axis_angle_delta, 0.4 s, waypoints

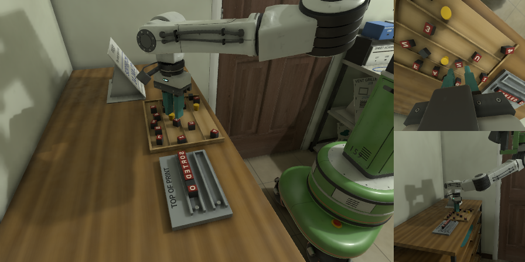R 823 54 62, 0 0 -100, -71 70 0, 26. Base. Camera 863 634 412, -15 -79 -59, -98 18 0

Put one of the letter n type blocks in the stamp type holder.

position: -0.1 0.0 -3.0
